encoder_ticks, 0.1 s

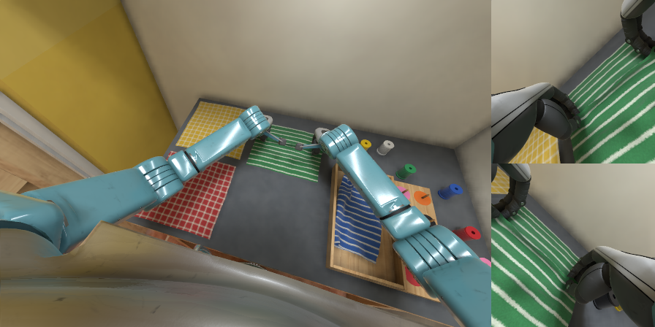R joints 43 12 -47 75 7 -65 45, 588 -105 794, 3 -1 -100, 100 -1 3, 0, tips 17 45 118, 20 58 122, 4 62 122. L joints 42 7 -43 71 3 -64 42, 595 82 794, 3 0 -100, -100 0 -3, 0, tips 17 -45 119, 21 -59 123, 4 -60 122. Torso joints 324. Base. Camera 129 19 1366, 51 15 -85, 27 -96 0
2534,2187,1510,2897,2127,1313,2562,0,17,45,118,20,58,122,4,62,122,2525,2123,1560,2854,2082,1324,2524,0,17,-45,119,21,-59,123,4,-60,122,324,0,0,2048

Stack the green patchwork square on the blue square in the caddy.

2529,2191,1510,2908,2125,1309,2565,0,18,58,112,20,46,118,5,55,121,2521,2125,1560,2863,2081,1320,2525,0,16,-42,121,20,-55,122,4,-60,123,324,0,0,2048
